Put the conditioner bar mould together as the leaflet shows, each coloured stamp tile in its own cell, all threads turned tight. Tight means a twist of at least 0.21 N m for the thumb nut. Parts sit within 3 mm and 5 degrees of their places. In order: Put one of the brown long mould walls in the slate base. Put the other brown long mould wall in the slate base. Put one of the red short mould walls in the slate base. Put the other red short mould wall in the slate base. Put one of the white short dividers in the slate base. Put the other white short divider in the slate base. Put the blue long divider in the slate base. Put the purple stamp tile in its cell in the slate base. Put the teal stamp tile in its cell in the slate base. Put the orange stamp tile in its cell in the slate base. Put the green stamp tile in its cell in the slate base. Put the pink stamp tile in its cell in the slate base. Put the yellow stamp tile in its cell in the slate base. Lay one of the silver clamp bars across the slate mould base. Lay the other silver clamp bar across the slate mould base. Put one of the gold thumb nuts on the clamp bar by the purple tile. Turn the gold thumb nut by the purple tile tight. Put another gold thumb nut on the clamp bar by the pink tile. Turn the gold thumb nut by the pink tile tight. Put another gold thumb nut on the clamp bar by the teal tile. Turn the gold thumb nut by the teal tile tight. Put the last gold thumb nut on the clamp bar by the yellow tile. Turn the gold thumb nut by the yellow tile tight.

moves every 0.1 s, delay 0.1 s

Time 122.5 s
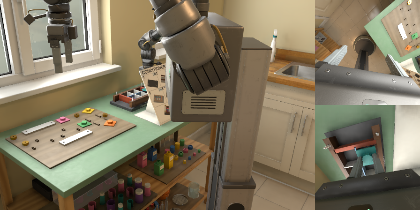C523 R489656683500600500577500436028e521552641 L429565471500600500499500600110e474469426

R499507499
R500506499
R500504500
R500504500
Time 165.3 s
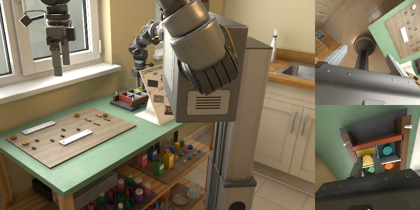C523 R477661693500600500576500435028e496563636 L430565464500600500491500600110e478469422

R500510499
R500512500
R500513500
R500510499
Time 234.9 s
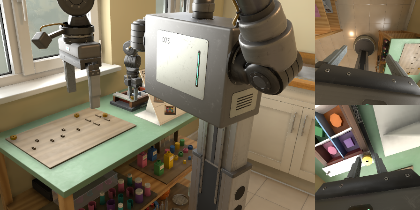C523 R469658644500600500566500425036e511555615 L457565406500600500439500579110e521469396

R498486498e497481502
R493480495e495476501
R484481489e489473503
R473487481e482483503
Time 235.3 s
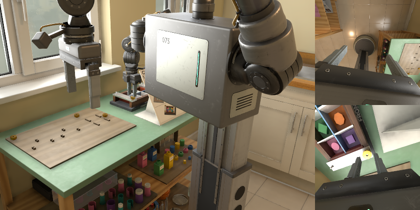C523 R467651642500600500566500425036e510547615 L457565406500600500439500579110e521469396

R462495474500500500506 Le500501500
R453500469
R449503466
R447505464e461514504
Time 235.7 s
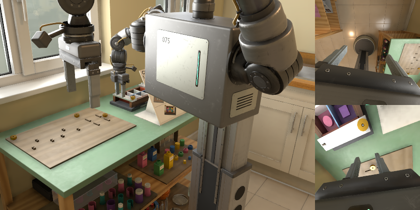C523 R449649630500600501566500425042e500543617 L457565405500600500439500579110e521469396

R447504464
R448504464
R448504463
R447504463e448511493
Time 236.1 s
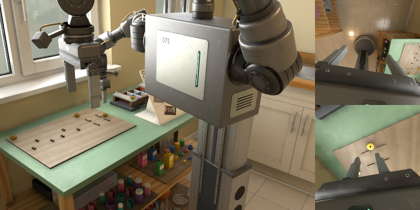C523 R427651613500600500566500425042e480548617 L457565406500600500439500579110e521469396

R448505465e447510489
R448505465499501500500e446507485 Le500500500
R448504464e443504481
R449504464500500500500e445503477
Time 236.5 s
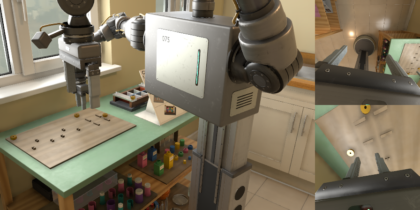C523 R404654596501600500565499424042e456552612 L457565406500600500439500579110e520469396

R447503463e443500471
R448504464
R447503464
R447504464
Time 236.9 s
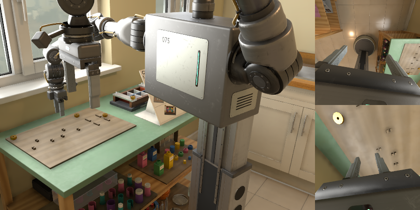C523 R381656580501600500565499424042e432552598 L457565406500600500439500579110e521469396

R448504464
R448504464
R449504464
R451505466
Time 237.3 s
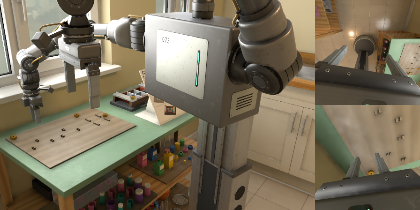C523 R358658563501600500565499424042e411553576 L457565406500600500439500579110e521469396

R458508471
R466511477
R477511485
R487510492
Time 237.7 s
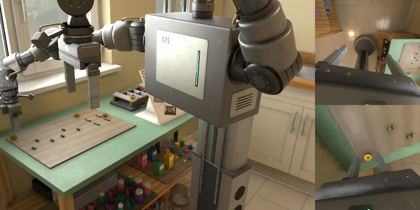C523 R341662550501600499566499424042e399563549 L457565405500600500439500579110e521469396

R494507498
R498503500
hold
hold
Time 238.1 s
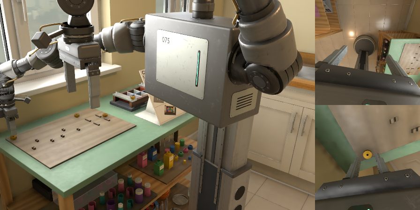C523 R339664549501600500565499424042e398570539 L457565406500600500439500579110e521469396

hold
R500505500501501501500
R501510500
R501514500
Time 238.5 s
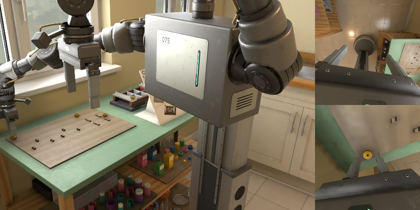C523 R339666549500600501565501424042e398570540 L457565405500600500439500579110e521469396

R500516500
R499513500
R500507500
R500503500
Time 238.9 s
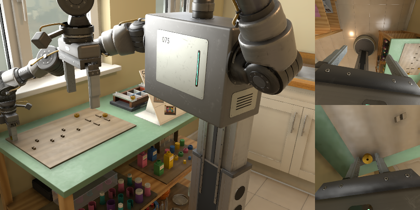C523 R339672549500600501565501424042e399577535 L457565405500600500439500579110e521469396

hold
hold
R500499501500500500460
R500499500500500500460
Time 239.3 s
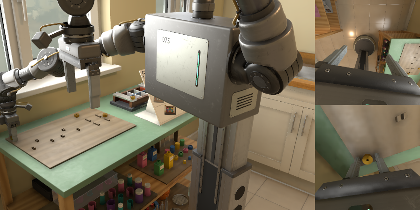C523 R339672549500600501565501424042e400578535 L457565406500600500439500579110e521469396

R500500500500500500460
R501500500500500500460
hold
hold
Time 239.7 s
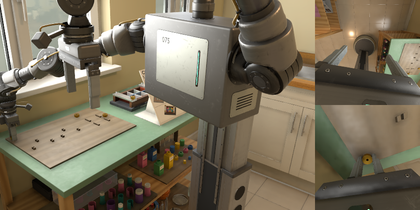C523 R339672549500600501565501424026e400578535 L457565405500600500439500579110e521469396

hold
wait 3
R500495500
R501489501
R504482504500497500500
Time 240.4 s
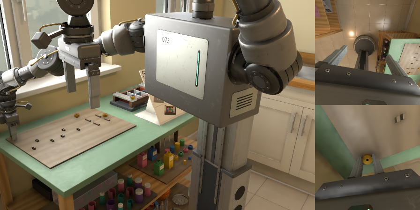C523 R339671549500600501565501424026e399577536 L457565405500600500439500579110e521469396

R509478509500493500500
R519478520500485500500
R529482530500477499500
R537487538499471499500
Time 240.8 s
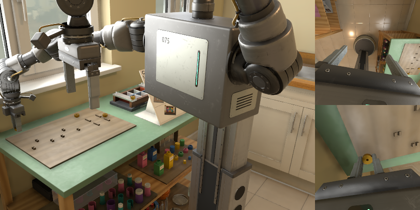C523 R345662556499600501577501436026e400564551 L457565405500600500439500579110e521469396

R542491543499466499500
R544492544500465499500
R545493544500465500500
R544493544500465500500
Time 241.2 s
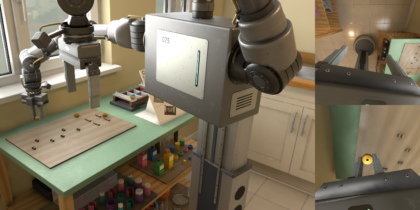C523 R362658575499600501598501482026e412554578 L457565406500600500439500579110e521469396

R544492545500464499500
R543492546500464499500
R543492545500465500500
R543492545500465500500
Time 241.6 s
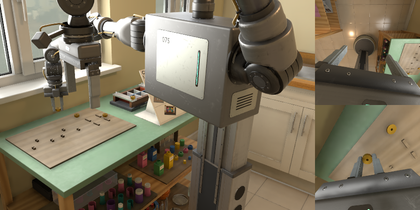C523 R381655596499600500594500535026e430552597 L457565406500600500439500579110e521469396

R544492545500464499500
R544492545500464499500
R543493544500465500500
R543493545500465500500
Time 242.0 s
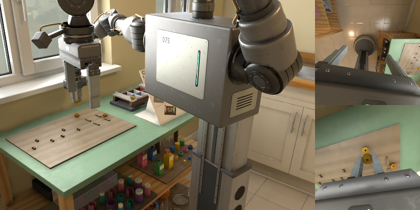C523 R399652616500600500562500579026e448548608 L457565406500600500439500579110e521469396

R542492544501465500500e529486509
R543492545501464500500
R543492545500465500500
R544492546500464500500
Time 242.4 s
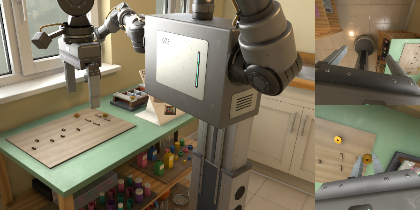C523 R418649637500600500513500599026e461542613 L457565406500600500439500579110e521470397

R543492544500465500500e515492503
R540494542501467500500e513498503
R537499538501470500500
R529505530500476500500
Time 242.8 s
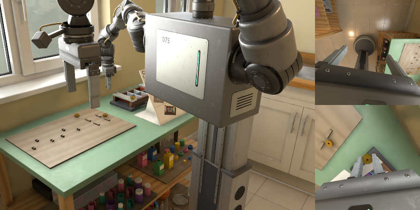C523 R435646656500600500462499592026e467537614 L457565406500600500439500579110e521469396

R520510522500482500500
R511512512501490500500
R505510504501496500500
R501505501
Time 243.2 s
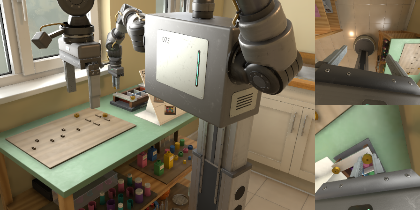C523 R443650665499600500442499581026e468542615 L457565406500600500439500579110e521469396

R500501500
hold
hold
R501505500499500499500
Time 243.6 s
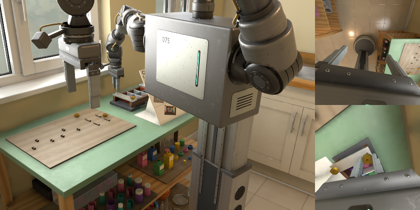C523 R443651665499600501442499581026e468544615 L457565405500600500439500579110e521469396

R501509500e498513500
R499508500e502513500
R500506500e502509500
R500505500e501510501
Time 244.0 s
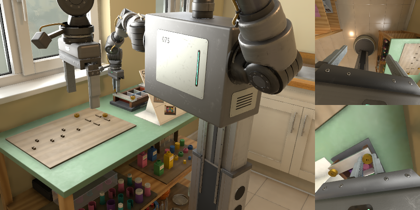C523 R443655665500600500442500581026e467548615 L457565406500600500439500579110e521469396

R501504500e501508500
R501503499e501505501
Re501503501
hold
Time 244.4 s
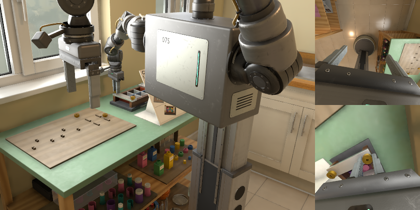C523 R443656665500600500441500581026e468551615 L457565406500600500439500579110e521469396

hold
R500500500500525500500
R500500500500549500500
R500500500500557500500
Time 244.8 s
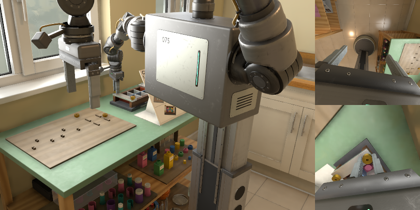C523 R443656665500600500464500593026e468552615 L457565405500600500439500579110e521469396

R500500500500558500500
R500500500501558500500e503518500
R500500500501559500500
R500500500500558500500
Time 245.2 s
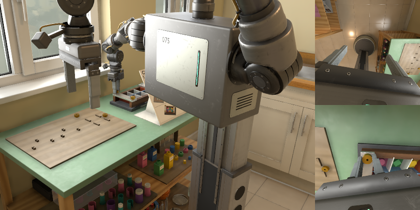C523 R443656665500600500549500587026e470559615 L457565406500600500439500579110e521469396

R500500500500557500500
R500501500501559499500
R500501500500558499500
R500501500500557500500
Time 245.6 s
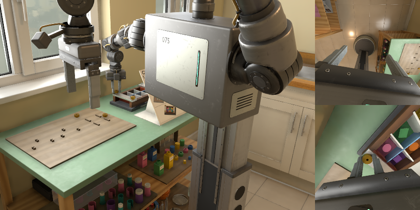C523 R443656665500600500599500517026e468565614 L457565405500600500439500579110e521469396

R501501500500557500500
R501501500500557499500e496503497
R501501500500558499500
R501501500500558500500e499501500
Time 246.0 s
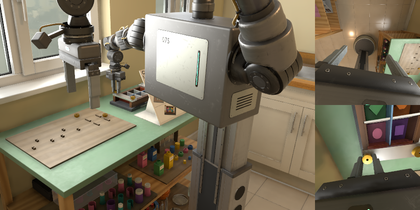C523 R442656665500600500576500435026e465568613 L457565405500600500439500579110e521469396

R501501500500558499500e503498500
R501501500500558499500
R501501500500558499500e499500499
R501501500500557500500
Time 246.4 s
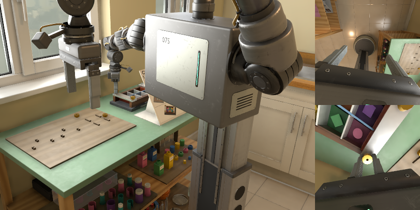C523 R442656665500600500497500400026e464568612 L457565405500600500439500579110e521469396

R501501500500557500500e503499501
R501501500500558499500e502498499
R501501500500557499500
R501501499500559499500e498501499
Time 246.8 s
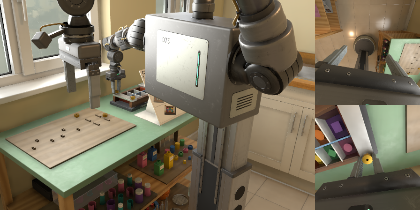C523 R442656665500600500422500438026e465567612 L457565405500600500439500579110e521469396

R501501499500555499500e504498501
R501501499500533500500
hold
hold
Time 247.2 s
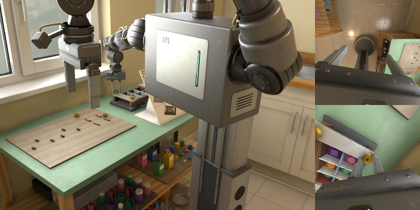C523 R443656665500600500400500496026e465567612 L457565406500600500439500579110e521469396

hold
R501501499500500500510
R501501499500500500509
hold
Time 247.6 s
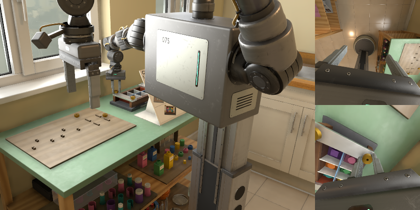C523 R443656665500600500400500497029e465567613 L457565406500600500439500579110e521469396

R500500500500499500500
R500499500500495500500
R500499500500475500500
R500499500500454500500
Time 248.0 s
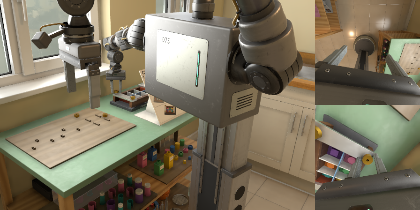C523 R443657665500600500401500489035e465567613 L457565406500600500439500579110e521469396

R500500500500445500500
R501500499500443500500
R500499499500444500500
R500499500500444500500
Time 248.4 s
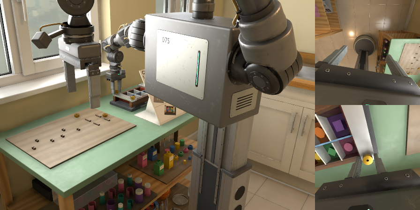C523 R443657665501600500442500419035e469563614 L457565406500600500439500579110e521469396

R500500500500444501500
R500500500499443500500
R500500500500443500500
R499500500500444501500
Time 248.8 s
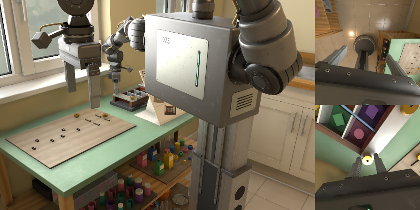C523 R443657665501600500524499403035e469557615 L457565406500600500439500579110e521469396

R501499500500443500500
R500499500500443500500e498494499
R500500500500443501500e501499501
R500500500500443501500e502501501
